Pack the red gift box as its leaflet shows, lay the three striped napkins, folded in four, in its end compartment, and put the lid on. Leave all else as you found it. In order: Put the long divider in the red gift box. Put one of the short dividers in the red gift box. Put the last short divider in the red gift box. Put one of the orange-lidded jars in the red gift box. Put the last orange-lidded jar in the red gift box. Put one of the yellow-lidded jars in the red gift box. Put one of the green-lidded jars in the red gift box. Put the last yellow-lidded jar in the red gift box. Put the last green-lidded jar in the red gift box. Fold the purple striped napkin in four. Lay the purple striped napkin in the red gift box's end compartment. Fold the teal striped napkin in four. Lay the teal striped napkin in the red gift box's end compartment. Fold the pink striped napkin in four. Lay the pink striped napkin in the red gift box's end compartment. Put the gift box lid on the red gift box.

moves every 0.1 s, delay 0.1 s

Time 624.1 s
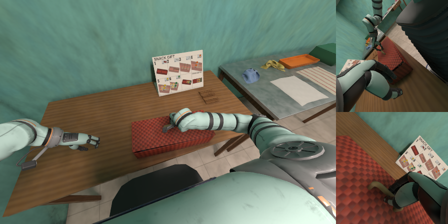C553 R511634328495600494480505598002t513531604i517546605m504546605e593596306 L425617290500600500407500462025t513480605i518442605m503442605e373566218 E483552

R501501499
R501501499
R501501499501501500500
R501500499
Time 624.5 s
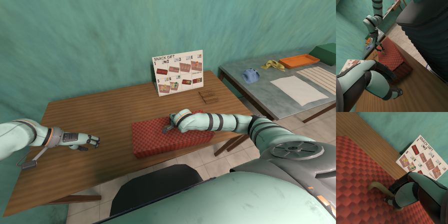C553 R511636328495600494480505598002t513531604i517546605m503546605e593597306 L425617290500600500407500462025t513480605i518442605m503442605e372566218 E483552

R501500499
R501501499
R501501499
R501501499
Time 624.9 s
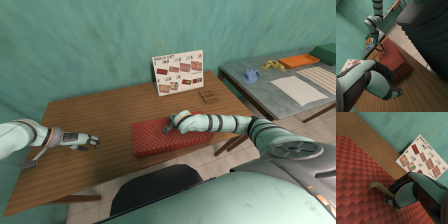C553 R511637328495600495481504598002t513531604i517546605m503546605e593597305 L425617290500600500407500462025t513480605i518442605m503442605e373566218 E483552

R501501499
R501501499
R501500499
R501500499
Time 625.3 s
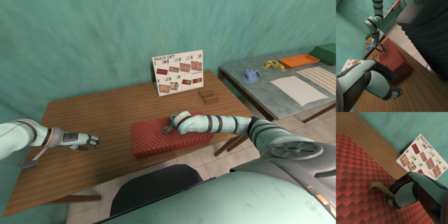C553 R511638328495600495481504598001t513531604i517545605m503545605e593598305 L425617290500600500407500462025t513480605i518442605m503442605e372566218 E483552

hold
Rt499505499
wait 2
R501500500t499503499
R501502500t499502499i500497499
